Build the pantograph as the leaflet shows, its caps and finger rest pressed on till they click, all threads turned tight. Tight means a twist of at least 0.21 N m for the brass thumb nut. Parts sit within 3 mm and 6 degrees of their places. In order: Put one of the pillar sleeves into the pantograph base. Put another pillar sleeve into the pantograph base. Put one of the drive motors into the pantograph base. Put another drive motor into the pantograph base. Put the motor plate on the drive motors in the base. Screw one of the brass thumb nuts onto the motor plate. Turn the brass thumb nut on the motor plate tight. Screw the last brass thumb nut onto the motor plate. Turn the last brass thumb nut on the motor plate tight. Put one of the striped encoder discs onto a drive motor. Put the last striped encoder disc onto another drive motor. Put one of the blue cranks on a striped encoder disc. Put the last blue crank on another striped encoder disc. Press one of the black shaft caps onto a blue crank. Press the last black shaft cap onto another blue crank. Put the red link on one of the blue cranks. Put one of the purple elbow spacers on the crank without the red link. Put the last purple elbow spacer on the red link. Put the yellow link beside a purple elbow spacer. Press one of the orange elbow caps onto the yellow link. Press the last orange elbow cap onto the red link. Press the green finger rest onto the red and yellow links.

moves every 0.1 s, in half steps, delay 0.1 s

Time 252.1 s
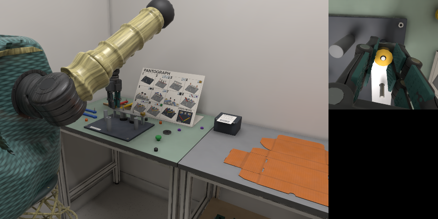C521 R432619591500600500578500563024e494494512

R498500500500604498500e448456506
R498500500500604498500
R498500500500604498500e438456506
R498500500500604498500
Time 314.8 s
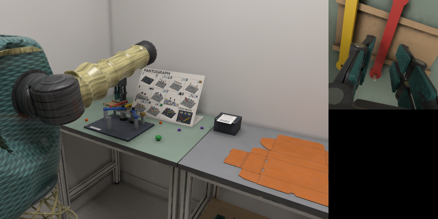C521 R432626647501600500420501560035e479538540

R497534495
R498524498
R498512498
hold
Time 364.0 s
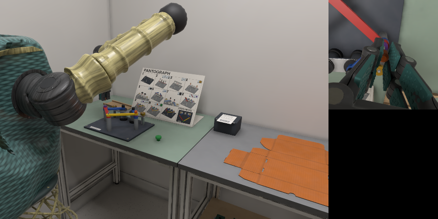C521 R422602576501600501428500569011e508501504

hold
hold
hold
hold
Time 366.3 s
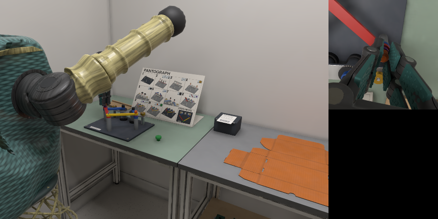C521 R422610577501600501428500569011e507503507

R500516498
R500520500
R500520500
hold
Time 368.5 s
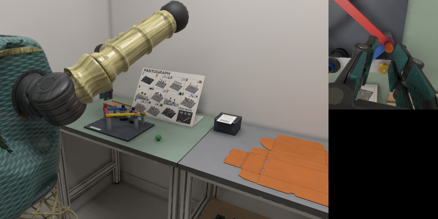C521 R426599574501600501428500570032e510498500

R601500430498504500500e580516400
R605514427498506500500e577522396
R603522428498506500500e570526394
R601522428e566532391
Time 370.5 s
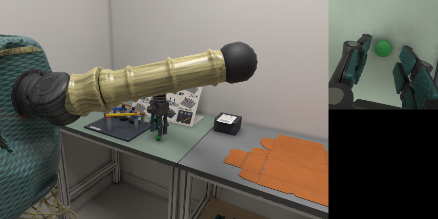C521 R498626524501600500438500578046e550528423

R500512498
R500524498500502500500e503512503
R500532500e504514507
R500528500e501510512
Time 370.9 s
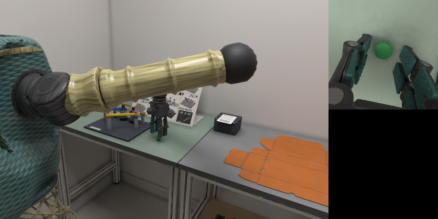C521 R498628523501600500438500578046e550530423

R498518500e501506506
hold
hold
R500500500500500500460
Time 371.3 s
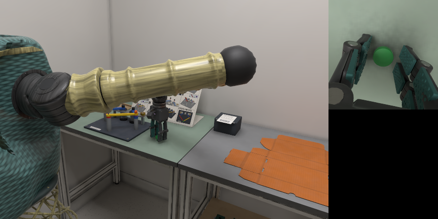C521 R498634523501600500438500579046e550531425

R500500500500500500460
R498500500500500500460
R498500500500500500466
hold
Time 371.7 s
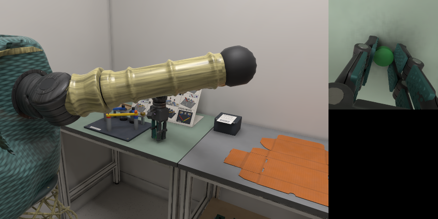C521 R498634523500600500438500579027e550531425

hold
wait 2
R498482500
R492460502
R465438510
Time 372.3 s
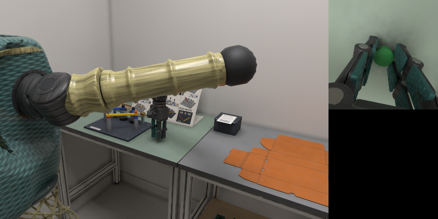C521 R498633523500600500438500579027e550531424

R435426521e488454540
R408430529e482442568
R393440533e475440590
R389446533e468438595
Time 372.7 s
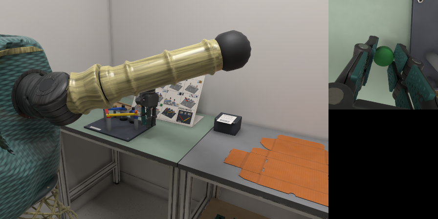C521 R482617528501600501438500579027e548521432

R385448536e459438601
R385448536e453442601
R385448536e448442598
R385454536e442446597
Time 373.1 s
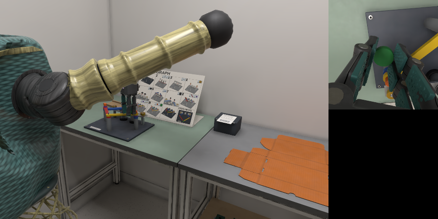C521 R458605536501600500438501579027e539508454

R389462535e436452597
R408482529e447468582
R435506521e463488562
R467526509e481506541
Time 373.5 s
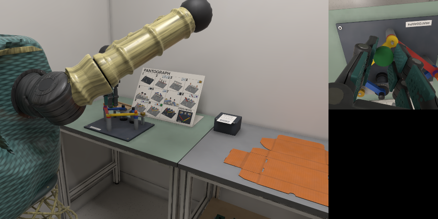C521 R438599542502600500438501579027e526497474

R490534502e493516524
R500522500e502512508
R500508500e500506502
Re500500500
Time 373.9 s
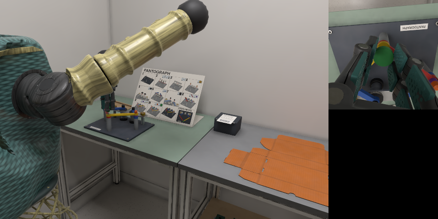C521 R434604543500600501438500579027e524498480

R500500500500500498500
hold
hold
R498502500
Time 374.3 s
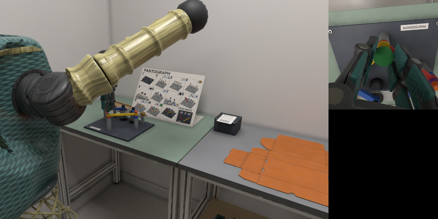C521 R434605543501600500438500579027e524498481

R498506500
R498510500
R500510500
R500510500
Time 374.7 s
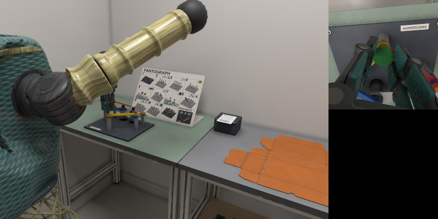C521 R433606544501600500438500579027e523498482

R500510500
R500510500
R500508500e505510503
R498508500
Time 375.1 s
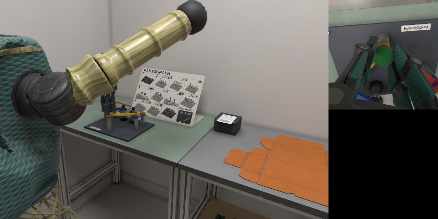C521 R434608544501600501438500579027e523499482

R500510500
R500500500
hold
hold
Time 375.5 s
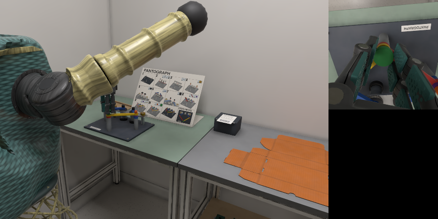C521 R434608544501600501438500579027e524500483

hold
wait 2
R498498498500500500515
hold
hold
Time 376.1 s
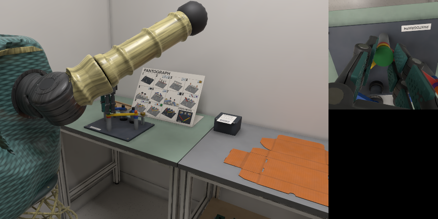C521 R433608544501600501438500579027e524500483

R500500500
hold
hold
hold
R500482500
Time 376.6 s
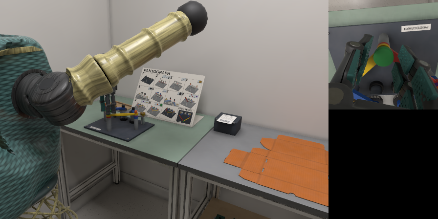C521 R433608544501600501438500579042e524500483

R500460500500500500518
R498430500e499472469
R498406500e499466461
R500392500e498462455
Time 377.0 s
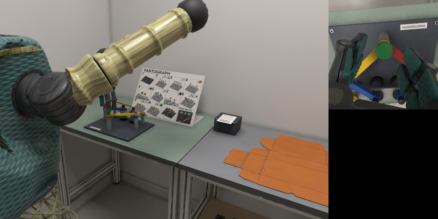C521 R433600544501600501438500579060e523496479

R500396502e497464460
R498420502e495472470
R498450502e496482482
R500476502
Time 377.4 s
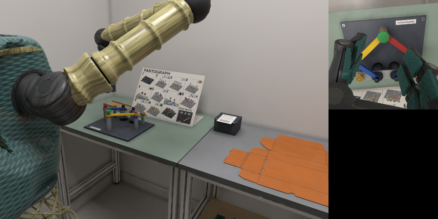C521 R434581543501600501438500579060e523488470

R500492500
hold
hold
hold
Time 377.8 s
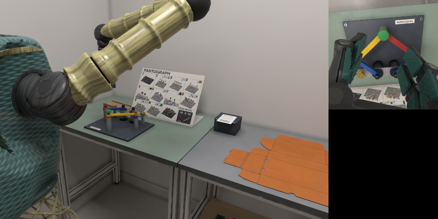C521 R433576544501600501438500579060e523487469

hold
hold
hold
hold
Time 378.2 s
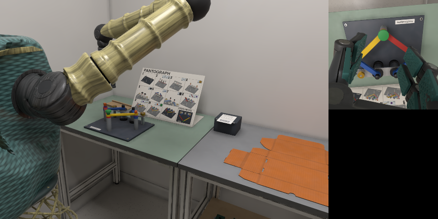C521 R433576544501600501438500579060e523487469

hold
hold
hold
hold
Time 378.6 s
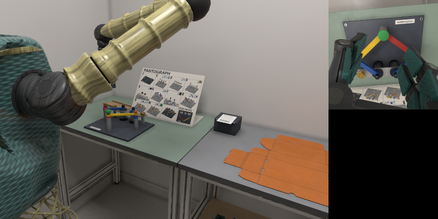C521 R433576544501600501438500579060e523487469

done
